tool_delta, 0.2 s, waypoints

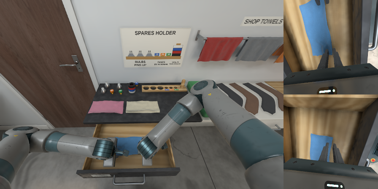R 26 719 253, 0 97 25, 2 25 -97, 18. L -155 719 249, 0 97 26, 2 26 -97, 18. Base. Head 0 42. Camera 1435, 0 67 74, 100 0 0

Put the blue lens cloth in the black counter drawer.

R500500500500500500500 L500499498 B500500500
